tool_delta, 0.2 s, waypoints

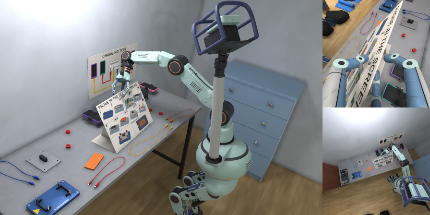R -163 827 1476, -11 70 -70, -83 32 46, 40, tips 0 -28 146, 24 14 146, -24 14 147. Base. Camera 1072, 6 51 86, 99 -11 0

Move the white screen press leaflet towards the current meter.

R501499500500500500492t500505500i495497499m505497499 B500500500
